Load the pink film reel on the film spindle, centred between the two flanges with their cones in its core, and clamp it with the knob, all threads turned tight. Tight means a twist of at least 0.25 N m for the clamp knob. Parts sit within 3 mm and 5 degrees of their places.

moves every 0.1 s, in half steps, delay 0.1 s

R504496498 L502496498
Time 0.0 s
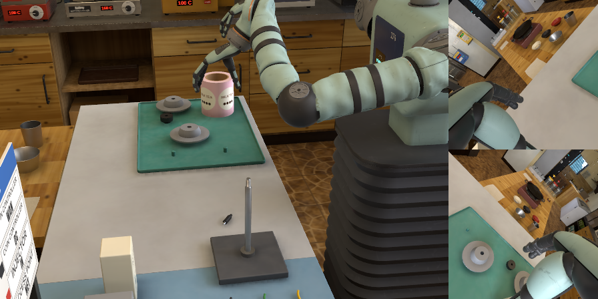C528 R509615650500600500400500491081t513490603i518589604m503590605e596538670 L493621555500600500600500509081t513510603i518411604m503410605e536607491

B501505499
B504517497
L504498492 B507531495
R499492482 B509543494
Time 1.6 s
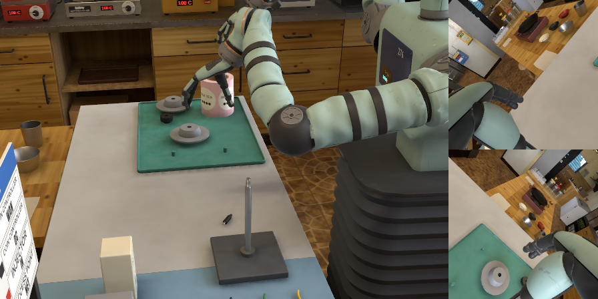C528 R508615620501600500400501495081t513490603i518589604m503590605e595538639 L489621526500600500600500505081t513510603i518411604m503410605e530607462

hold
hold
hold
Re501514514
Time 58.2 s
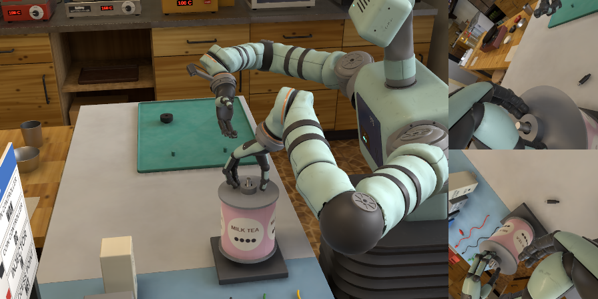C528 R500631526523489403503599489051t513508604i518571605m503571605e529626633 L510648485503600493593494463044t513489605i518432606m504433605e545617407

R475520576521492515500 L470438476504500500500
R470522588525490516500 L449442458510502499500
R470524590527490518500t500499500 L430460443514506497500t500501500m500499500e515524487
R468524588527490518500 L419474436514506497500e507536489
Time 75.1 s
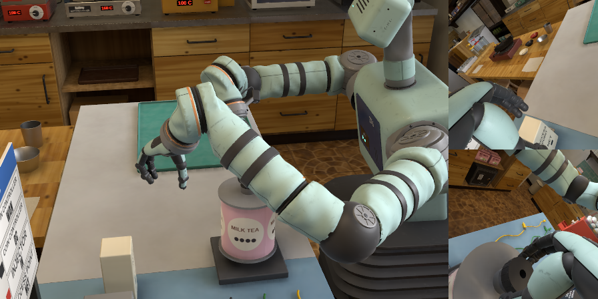C528 R510642485500600500551500414047t512510604i518569605m504569605e511625569 L472628455508599515589500455050t513492605i518429606m504430606e545622407

R502496502500424500500
R502496502502436502500t500505500i500495500
R502496504502448502500t500502500i500499500m500501500e527494434
R502498504500472502500t501510499i500494500m500498500
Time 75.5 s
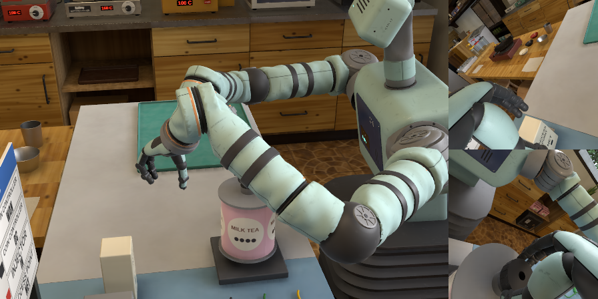C528 R510642485501600499592499460040t513513604i518566605m503566605e516620555 L472628455508599515589500455050t513492605i518430606m504430606e545622407

R502500504500492502500t501517497i499490499m500495499
Rt501519496i499488498m500494499
Rt500517497m500493499
Rt501513498i500490498
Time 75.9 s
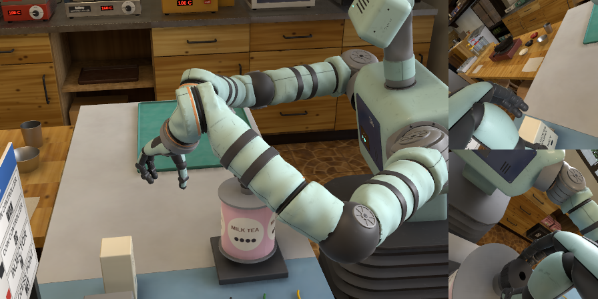C528 R510642485501600499596499472037t513515604i518564605m503566605e518621550 L472628455508599515589500455050t513492605i518429606m504430606e545622407

Rt500512498i500491499m500494499
R502498502500532502500t500511498i500493499m501495499e491526517
R502498502502574502500t500510498i500494499m501496499
R502498504500596500500
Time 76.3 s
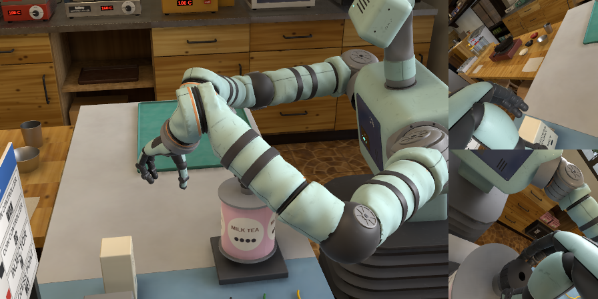C528 R510642485500600500593500462037t513515605i518563605m503565605e517624552 L472628455508599515589500455050t513492605i518429606m504430606e545622407

R502498504498600500500t501511498m500496499
R502498502498602500500t501512498i499492499m500494499e486534561
R502498502498602500500t502516497i499489498m500492498
R500498502498602500500t502517497i499488498
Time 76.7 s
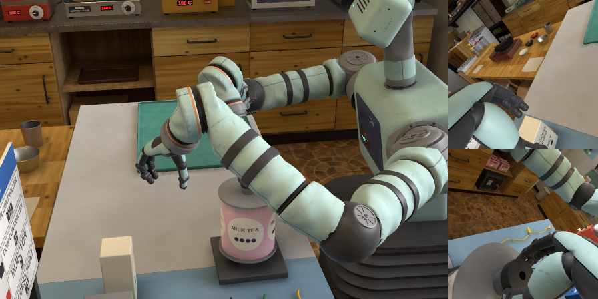C528 R511642484500600500533501406037t512515604i518564605m504566605e512633569 L472628455508599515589500455050t513492605i518429606m504430606e545622407

R500498502498602500500e492474533
R500498502498602500500t501516497
R500498504500602500500t501514497i499489498m500493499
R500498504500602500500t500513498i499490499e505420480
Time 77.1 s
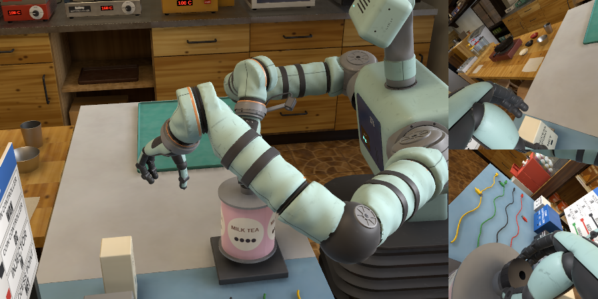C528 R511643484500600500457500410037t513516604i519564605m504566605e511622573 L472628455508598515589500455050t513492605i518430606m504430606e545622407

R498498504500602502500t500511498i499491499m500493499
R500498504500602502500m500494499
R500498504500602502500t499510498i499492498
R498498506500602502500t499509498
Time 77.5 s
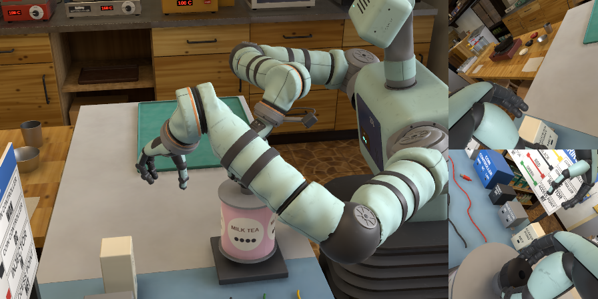C528 R511643483500600500406500466037t514516604i519565606m504566605e516600563 L472628455508599515589500455050t513492605i518429606m504430606e544622407

R498498506500602502500t499508499i499493499m500495499e563418423
R501496508500572502500t499504500i499497500m500498500
Rt500501500i500501500m500501500e525474478
R503496508500476500500t499500500i500502500m500502500
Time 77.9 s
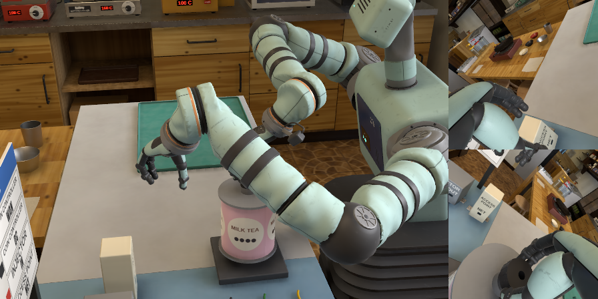C528 R510643483500600500403500523038t514514605i519564605m504565605e525588552 L472628455508598516589500455050t513492605i518430606m504430606e544622408

R503498508502428500500t500499500i500502500m500503500
R502498506502404500500t499498500i500502500m500503500
R502498504500400500500t499497500i500503500m500504500
R502498502500400500500i500503500m500501500
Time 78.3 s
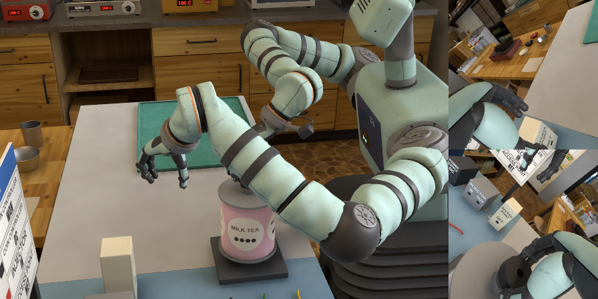C528 R510643484500600501402500480042t514513605i519567605m504568605e518596562 L472628456508599515589500455050t513492605i518429606m504430606e544622408

R504498502500398500500
R504498502500398500500t500498500i500501500
R502498504500398500500t499499500i499500500
R500498504498398500500i499499500
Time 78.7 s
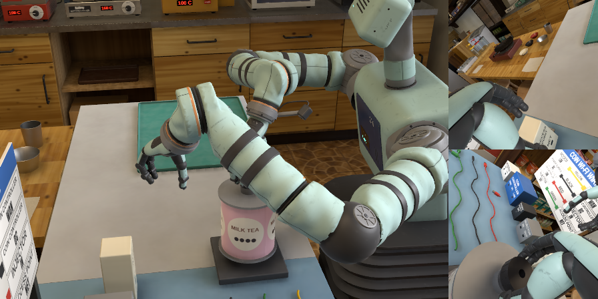C528 R511643484500600501452501412047t514510605i519570605m504569605e510621575 L472628455508599515589500455050t513492605i518429606m504430606e545622407

R500498504498400500500e503562488
R500498504500400500500
R502498504500398500500
R502498502500398500500
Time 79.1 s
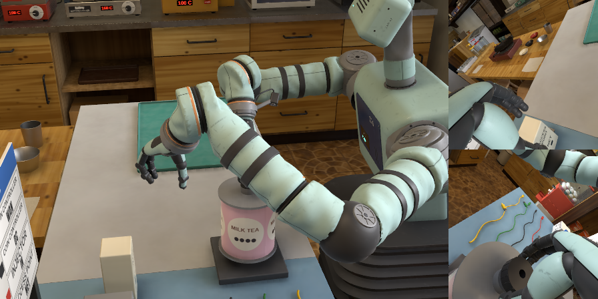C528 R510643485499600500518500402047t513510605i518569605m504569605e511629572 L472628455508599515589500455050t513492605i518429606m504430606e545622407

R502496502500400500500t500501500i500499500m499499500e517484429
R502496504500400500500t500505500i500495500m499495500
R502498504502400502500
R500496502500430502500i500495500m500495500
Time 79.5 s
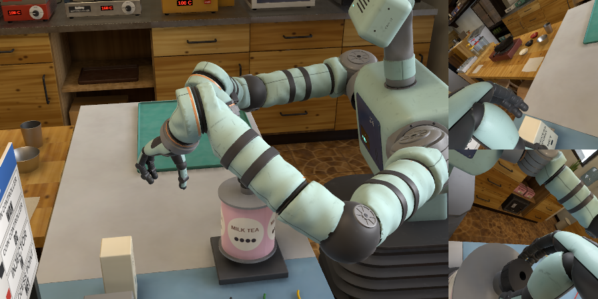C528 R510643485501600499587499451043t513512605i518567605m503567605e516623554 L472628455508599515589500455050t513492605i518430606m504430606e545622407

R502496502500472502500t500505499m501498499
Rt501521495i500487497m501494498
Rt502536488i499478494m501489497
R502496504500502502500t503536487i499478493
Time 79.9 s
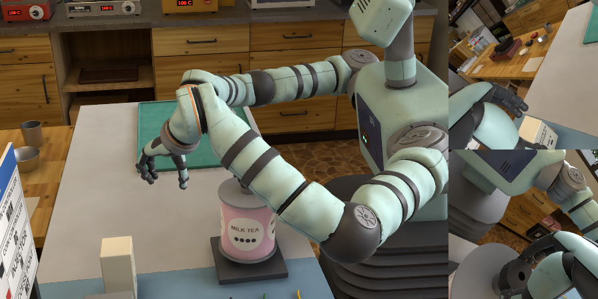C528 R510643485501600499596499472037t513515604i518564605m503565605e517621550 L472628455508599515589500455050t513492605i518430606m504430606e545622407

R504496504502532502500t503531490i499480495m500487497
R504496502502574500500t502523494i499485497m500490498e478546554
R504496502500596500500t501515497i500490499m500493499
R502498504498602500500t501512498i500493499m501495499
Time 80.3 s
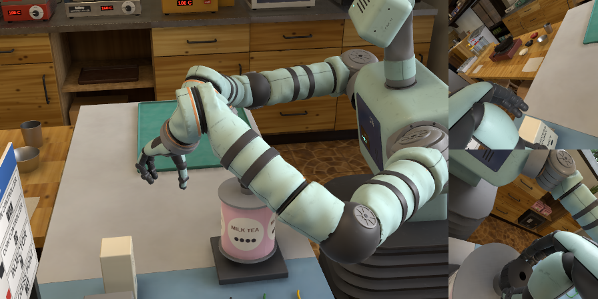C528 R510643485500600500585500447036t513515604i518563605m503565605e515625556 L472628455508599515589500455050t513492605i518429606m504430606e545622407

R502498502498602500500t501509498i500494499m501495499
R502498502498602500500t501507499i499494499m501495499e490506557
R500498502498602500500t501505499i499496499m500496499
R500498504500602500500t501507499i499494499m500495499e494466530
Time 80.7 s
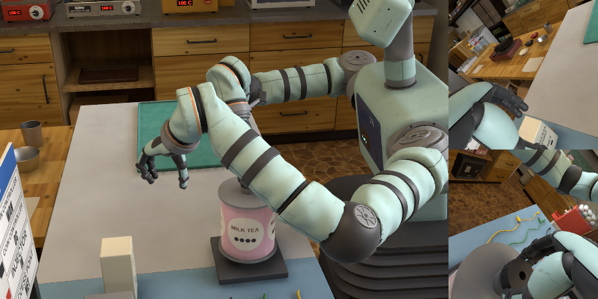C528 R511643484500600500523500403038t513515604i518564605m504566605e511630571 L472628455508599515589500455050t513492605i518429606m504430606e545622407

R500498504500602500500t501512498i499492499m500494499
R500498504500602502500t501518497i499487498m500491498
R500496504500602502500t502522495i499484497m500490498e508418475
R500496504500602500500t501520496
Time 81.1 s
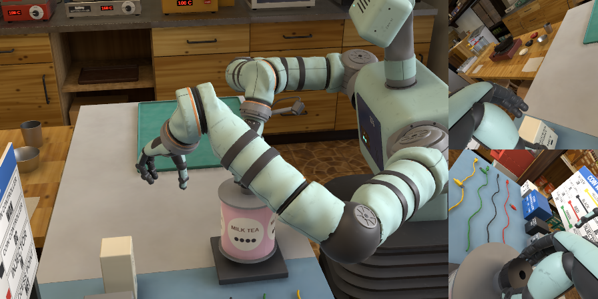C528 R511643484500600501448500415037t513516604i518565605m503566605e511618575 L472628455508598516589500455050t513492605i518429606m504430606e545622407

R498496504500602500500t501518496i499486497
R498496504500602502500t500515497i499488498m501492499
R500496506500602502500t499512498i499491499m501494499
R500496506502602502500t499509498i499493499m501495499
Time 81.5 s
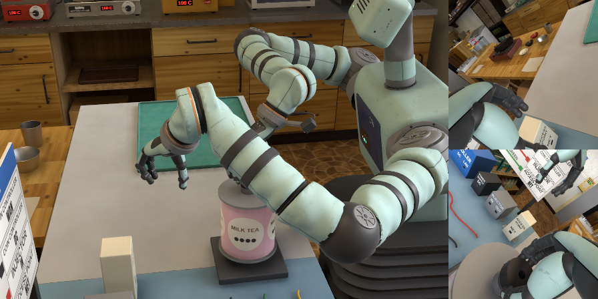C528 R510643483501600500401501485037t515516605i519564605m503565605e521591559 L472628455508599515589500455050t513492605i518429606m504430606e544622407

R500496506502572502500t499504499i499497499m500498499
Rt500501500i499500500m499500500
R503496508500474502500t500499500i500501500m499501500e475526520
R502496506500428500500t500499500i500502500m500502500
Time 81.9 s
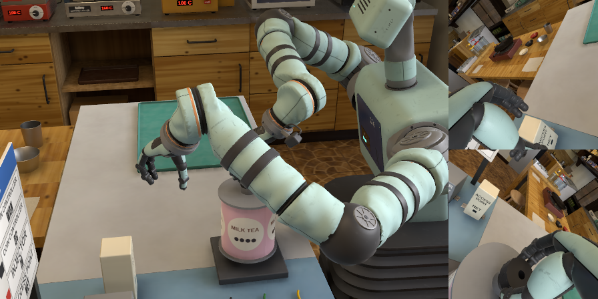C528 R510643483500600501403500523039t515514605i519565605m503566605e525587554 L472628455508598516589500455050t513492605i518429606m504430606e544622408

R502498506500404500500t499498500i500502500m500503500
R502498504500398500500t499497500i500503500m500504500
R504498502500398500500t500497500i500503500m500502500
R504498502500398500500i500503500e466616557
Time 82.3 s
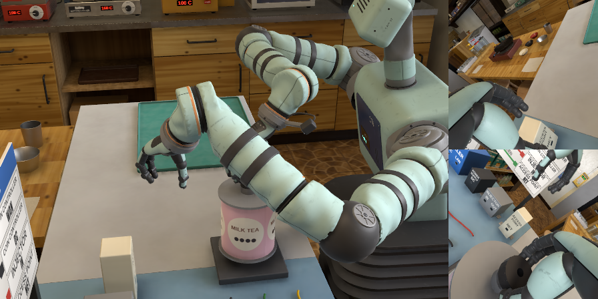C528 R510643484500600501411501454045t514512605i519569605m503569605e513606569 L472628456508599515589500455050t513492605i518429606m504430606e545622407

R502498502500398500500t499498500i500501500
R500498504500398500500i500499500
R500498506498398500500i499499500
R500498504498398500500t499500500e503562488
